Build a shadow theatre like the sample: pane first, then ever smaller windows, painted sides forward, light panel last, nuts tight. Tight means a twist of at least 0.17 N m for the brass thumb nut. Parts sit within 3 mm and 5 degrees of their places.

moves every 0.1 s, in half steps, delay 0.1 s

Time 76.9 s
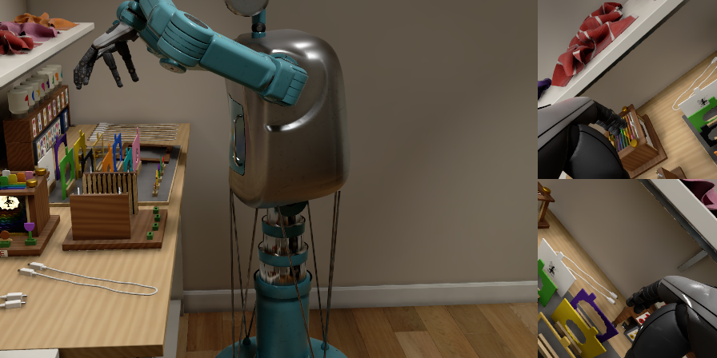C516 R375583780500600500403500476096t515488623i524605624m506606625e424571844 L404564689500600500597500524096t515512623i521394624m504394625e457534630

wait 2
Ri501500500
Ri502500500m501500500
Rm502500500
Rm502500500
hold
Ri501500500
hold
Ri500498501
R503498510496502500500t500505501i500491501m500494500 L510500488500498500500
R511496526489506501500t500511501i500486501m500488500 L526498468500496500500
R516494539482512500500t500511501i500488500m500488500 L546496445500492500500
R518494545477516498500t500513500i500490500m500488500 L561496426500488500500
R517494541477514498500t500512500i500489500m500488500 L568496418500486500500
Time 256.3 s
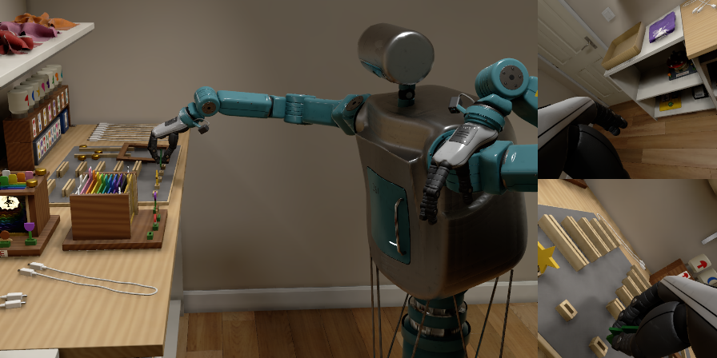C516 R421636765482597516402483491000t515542624i524556625m506555625e523601779 L574590532500600500573500569096t515512623i521394624m504394625e655579550

R516486452
R524478425
R529474407
R528472398e475508481
R527476394e467510474
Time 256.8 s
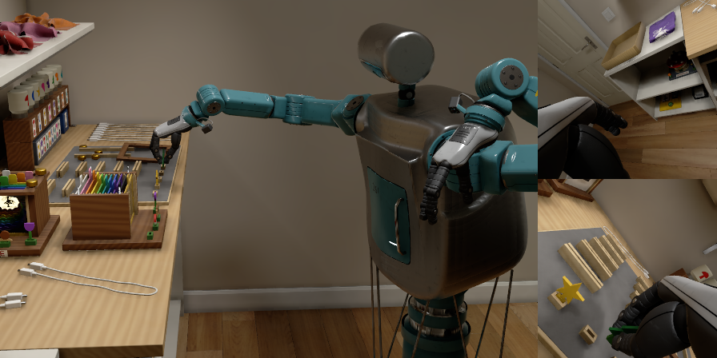C516 R426631748481597516402483491000t515542624i524556625m506555625e520602777 L574590532500600500573500569096t515512623i521394624m504394625e655579550

R523480392
R519486392
R516488391
R513490390
R513490390
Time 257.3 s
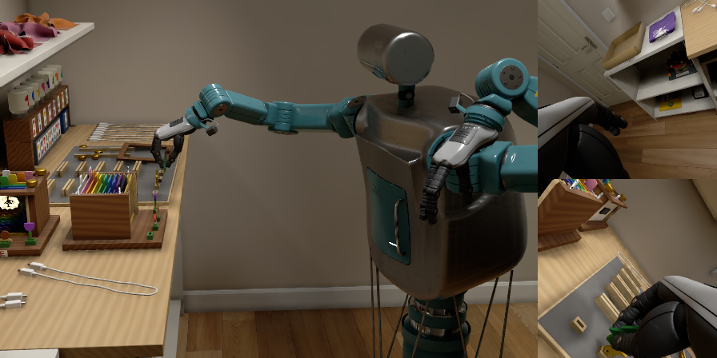C516 R431627719481597516402483491000t515542624i524556625m506555625e507608764 L574590532500600500573500569096t515512623i521394624m504394625e655579550

R513492390
R513490390e453504418
R513492390e456500415
R513492390502500504500e461500412
R512498388505498509500e470502410
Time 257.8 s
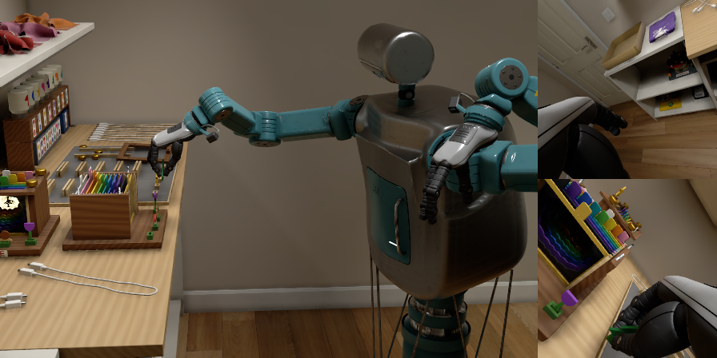C516 R434624686481597517402482491000t515542624i524556625m506555625e494610742 L574590532500600500573500569096t515512623i521394624m504394625e655579550

R514500387507494519500e478502413
R515506389511494526500
R512510388514492531500
R510514389516492532500t501515494m500493497
R510516389516492532500
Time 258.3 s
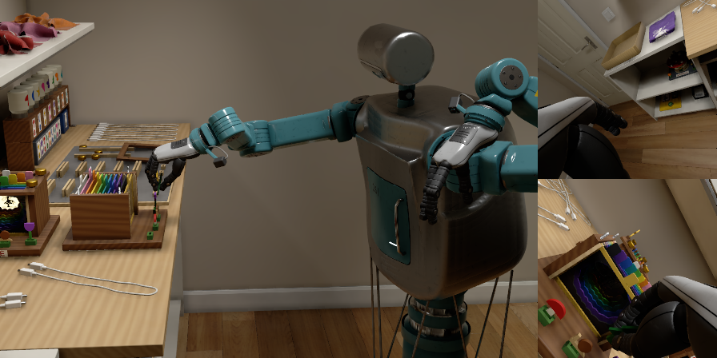C516 R435625656458587526409462482000t515542624i524556625m506555625e490612718 L574590532500600500573500569096t515512623i521394624m504394625e655579550

R511522391515492533500e507504409
R511532402514492531500
R509542421512492528500
R505544453509494518500
R502536481505498509500
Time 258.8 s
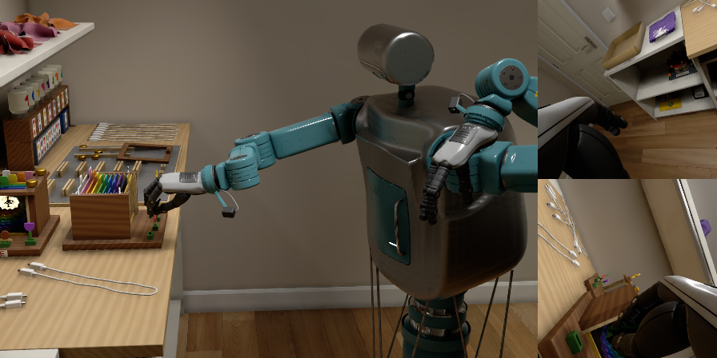C516 R436632634438571533422444472000t515542624i524555625m507556625e493615698 L574590532500600500573500569096t515512623i521394624m504394625e655579550

R501522497
hold
hold
hold
R498502501
R498506501498500501500
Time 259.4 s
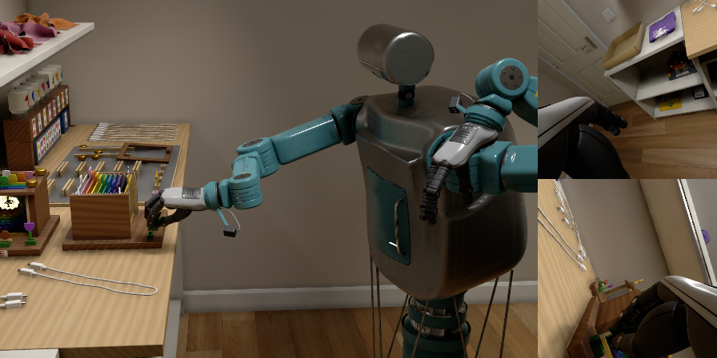C516 R436636633436569533423443471000t515542624i524555625m507556625e493617698 L574590532500600500573500569096t515512623i521394624m504394625e655579550

R501506502
R503506501
R503504501
R504504500
R504504500
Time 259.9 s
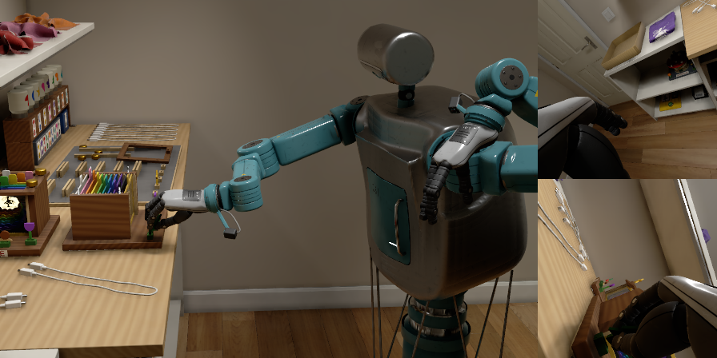C516 R437638633436569533423442471000t515542624i524555625m507556625e493618698 L574590532500600500573500569096t515512623i521394624m504394625e655579550

R504504500
R500502500501502493500
R497500499503504485500
R492498497505508475500
R488498495506510468500
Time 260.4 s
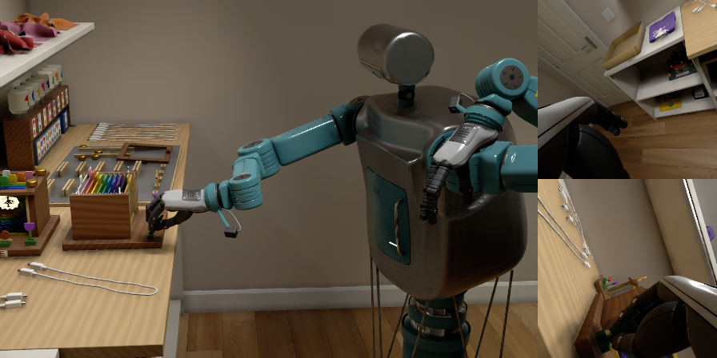C516 R437638633442573535419449472000t515542624i524555625m507555625e494616695 L574590532500600500573500569096t515512623i521394624m504394625e655579550

R486498494507512465500e505468461
R486500494507512465500e506466459
R485500497501512466500t503514494m499492496e508470462
R486502498494510467500
R490502503486506473500
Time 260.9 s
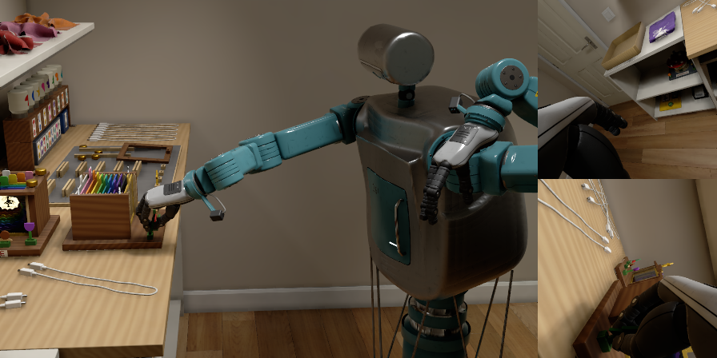C516 R435637632471586542404478481000t515541624i524555625m507555625e495608685 L574590532500600500573500569096t515512623i521394624m504394625e655579550

R494502505477504481500
R494504510471504488500
R497506511470504493500
R497508511472502499500
R497508508479502498500
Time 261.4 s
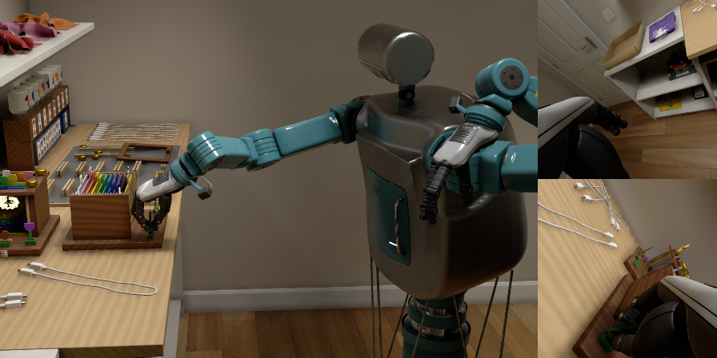C516 R434637634485596522402487488000t515541624i524555625m507555624e493611693 L574590532500600500573500569096t515512623i521394624m504394625e655579550

R498508505488502499500
hold
R500508500
hold
hold
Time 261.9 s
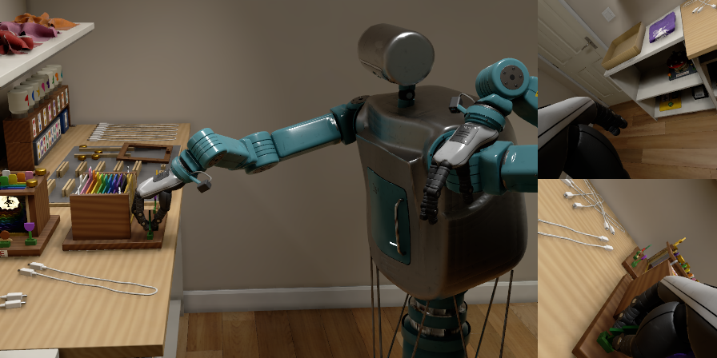C516 R434638634485598515401486490000t515541624i524555625m507555625e493613695 L574590532500600500573500569096t515512623i521394624m504394625e655579550

R499514498498498501500
R501518497499496503500
R501518497
hold
hold
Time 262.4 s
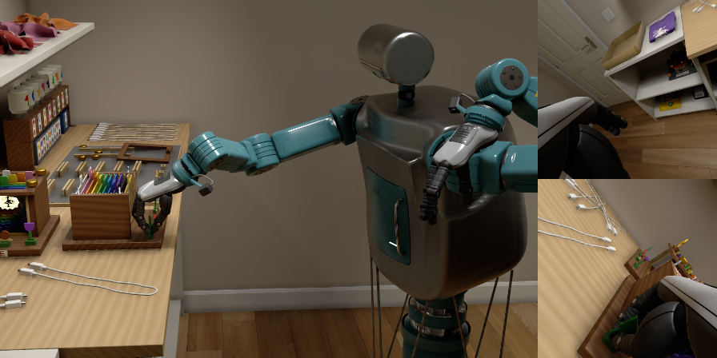C516 R434639634483598514402485488000t515541624i524555625m507555624e493614696 L574590532500600500573500569096t515512623i521394624m504394625e655579550

hold
R501496502499500503500
R503488501498498505500
R504488500497494515500
R505492502494490523500
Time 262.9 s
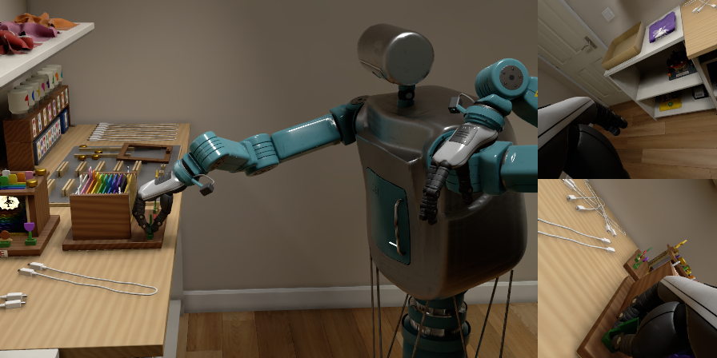C516 R434638633480597513402482487000t516541624i524555625m507555625e493615698 L574590532500600500573500569096t515512623i521394624m504394625e655579550

R506500504492488529500e498522544
R505502502491488531500
R507502501491488531500
R507502501491488531500
R506502504491488531500
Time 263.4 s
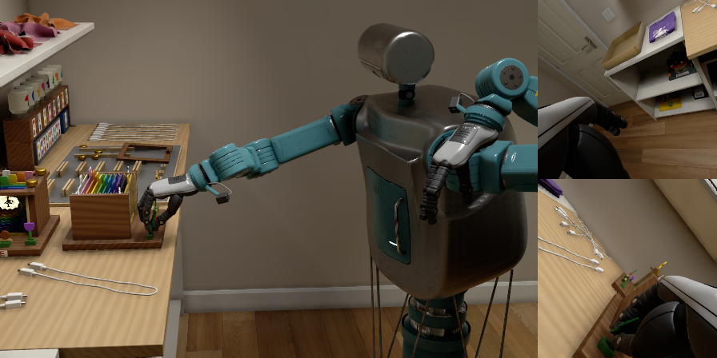C516 R435637634451587503415453479000t516541624i524555625m507555625e493622709 L574590532500600500573500569096t515512623i521394624m504394625e655579550

R506502504493488530500
R505502502492488529500
R504504500493488526500
R503502501495492521500e502508521
R503502501497496513500
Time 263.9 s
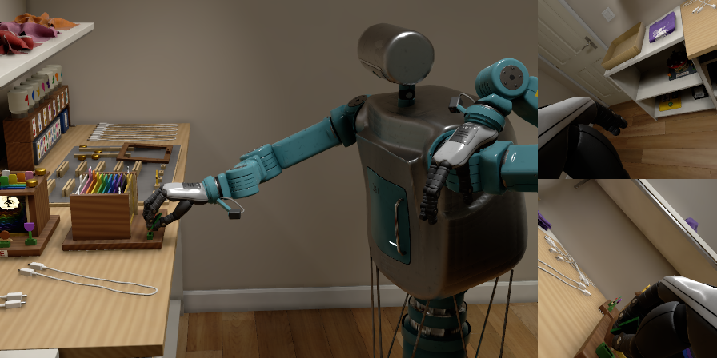C516 R436637633431572492432432474000t516541624i524555625m507555625e495627717 L574590532500600500573500569096t515512623i521394624m504394625e655579550

R501500502498498505500
R500500500
hold
hold
R500500500500500496500
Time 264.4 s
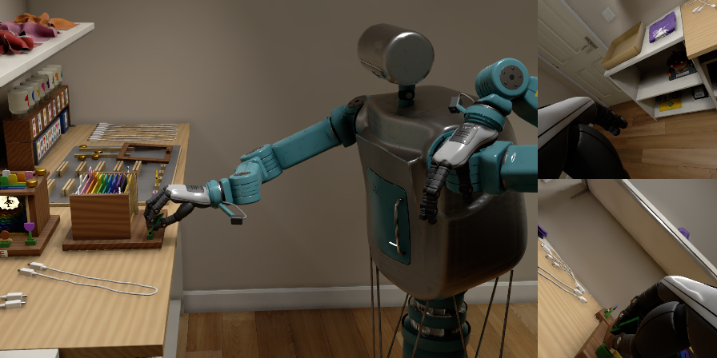C516 R436637634430571491433430474000t516541624i524555625m507555625e495627718 L574590532500600500573500569096t515512623i521394624m504394625e655579550

R498500501502502490500
R497500499503502487500t503514495
R499502498503502487500
R497502499501504488500
R497500499501504488500
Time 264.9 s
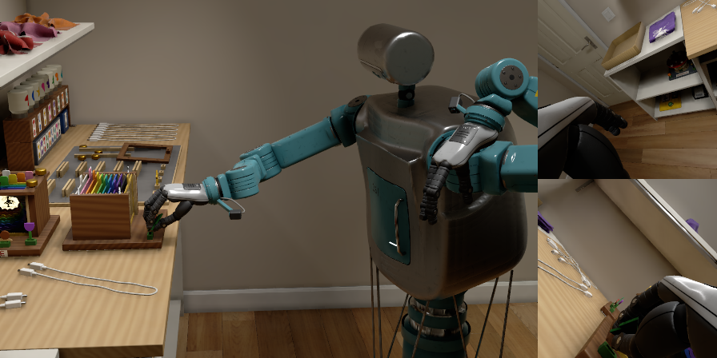C516 R435638633437577493426437475000t516541624i524555625m507555625e494625716 L574590532500600500573500569096t515512623i521394624m504394625e655579550

R497500499501502488500
R500502500502502490500
hold
R503502501
R503504501
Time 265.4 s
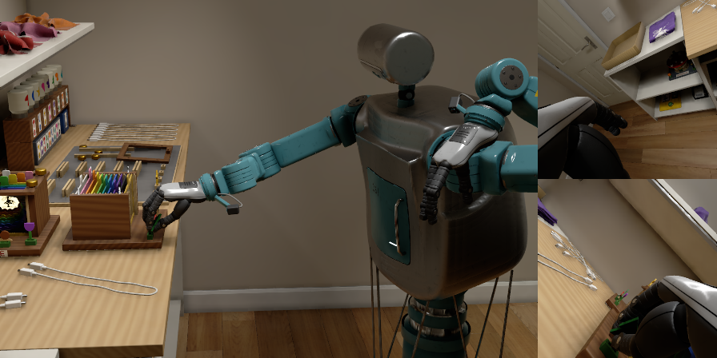C516 R436638633442581494422443475000t516541624i524555625m507555625e494625714 L574590532500600500573500569096t515512623i521394624m504394625e655579550

R504506500
R504504500
R504502500
R500502500501502493500
R497500499502504483500
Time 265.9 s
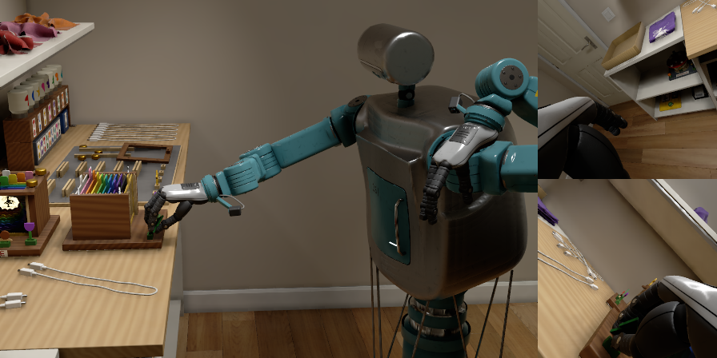C516 R437639633445583495420445476000t516541624i524555625m507555625e494625714 L574590532500600500573500569096t515512623i521394624m504394625e655579550

R492500497505508475500t502514495
R488500495506510468500
R488500495507512465500
R488502495507512465500
R487502496502512465500e495468464
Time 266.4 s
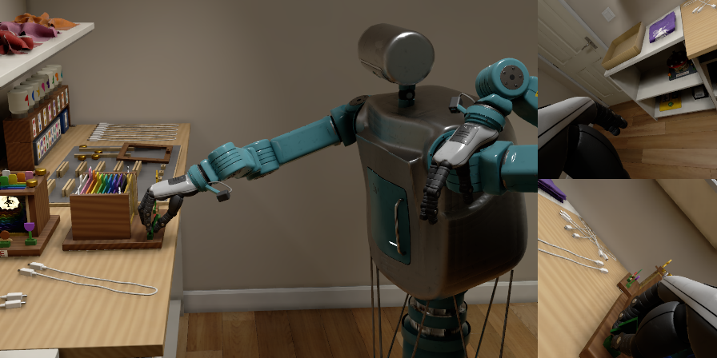C516 R435639633471596503405472483000t516541624i524555625m507555624e493619705 L574590532500600500573500569096t515512623i521394624m504394625e655579550

R487504497497510468500
R490504503486506473500
R492504506477504481500
R494506510471504488500
R497508511470504493500
